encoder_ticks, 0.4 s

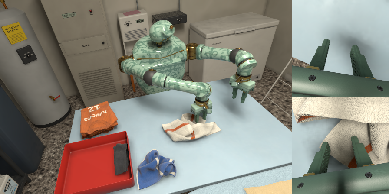R joints 115 -19 -106 42 -103 99 15, 595 114 816, 1 0 -100, 22 -97 0, 41. L joints 113 42 -74 76 142 -141 18, 625 306 943, 1 2 -100, -94 -33 -1, 40. Torso joints 153. Base. Camera 1304 -243 1584, -80 7 -60, 18 98 -12
3353,1836,839,2521,880,3172,2218,41,3335,2528,1201,2911,3667,447,2248,40,153,0,0,2048

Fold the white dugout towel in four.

3349,1834,838,2518,880,3170,2218,38,3335,2527,1201,2909,3666,447,2247,40,153,0,0,2048
